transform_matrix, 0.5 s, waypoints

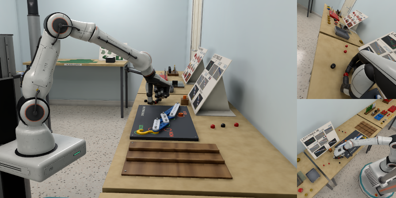R 384 543 -8, 2 5 -100, 22 97 6, 2, tips 25 48 154, 26 82 156, 9 61 96, -14 57 85, -30 57 77. Base. Camera 937 -797 372, -40 89 -24, 91 41 1
matrix: -0.974 0.224 0.015 0.384 0.224 0.973 0.055 0.543 -0.003 0.057 -0.998 -0.008; gripper: 0.002; thumb: 0.025 0.048 0.154; index: 0.026 0.082 0.156; middle: 0.009 0.061 0.096; ring: -0.014 0.057 0.085; little: -0.030 0.057 0.077
base: 0.000 0.000 0.000

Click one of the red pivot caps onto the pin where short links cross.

matrix: -0.974 0.228 0.015 0.393 0.228 0.972 0.054 0.526 -0.003 0.056 -0.998 0.039; gripper: 0.000; thumb: 0.026 0.056 0.152; index: 0.027 0.076 0.154; middle: 0.009 0.062 0.090; ring: -0.015 0.059 0.081; little: -0.030 0.059 0.073
